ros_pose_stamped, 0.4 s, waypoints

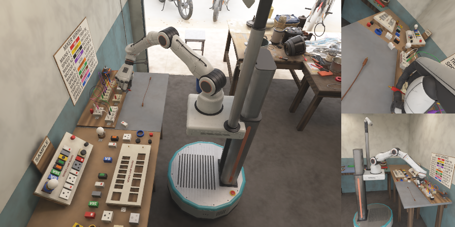R 633 -263 53, 11 6 -99, 23 97 9, 0, tips 24 52 154, 27 78 156, 9 64 90, -14 60 80, -31 59 73. Base. Camera 199 1020 1132, 6 -70 -71, -100 -9 0
pose: {position: {x: 0.6333, y: -0.2627, z: 0.0531}, orientation: {x: 0.118, y: 0.991, z: 0.038, w: 0.049}}
gripper: {position: 0.0000}
thumb: {thumb_x: 0.0245, thumb_y: 0.0523, thumb_z: 0.1540}
index: {index_x: 0.0272, index_y: 0.0782, index_z: 0.1564}
middle: {middle_x: 0.0091, middle_y: 0.0637, middle_z: 0.0902}
ring: {ring_x: -0.0140, ring_y: 0.0604, ring_z: 0.0804}
little: {little_x: -0.0309, little_y: 0.0589, little_z: 0.0730}
base: {forward: 0.0000, left: 0.0000, turn_left: 0.000}

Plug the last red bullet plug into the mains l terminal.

pose: {position: {x: 0.6378, y: -0.2065, z: 0.0953}, orientation: {x: -0.044, y: 0.983, z: 0.038, w: 0.174}}
gripper: {position: 0.0004}
thumb: {thumb_x: 0.0265, thumb_y: 0.0673, thumb_z: 0.1470}
index: {index_x: 0.0292, index_y: 0.0642, index_z: 0.1484}
middle: {middle_x: 0.0091, middle_y: 0.0637, middle_z: 0.0892}
ring: {ring_x: -0.0150, ring_y: 0.0614, ring_z: 0.0794}
little: {little_x: -0.0300, little_y: 0.0586, little_z: 0.0738}
base: {forward: -0.0001, left: 0.0007, turn_left: 0.000}
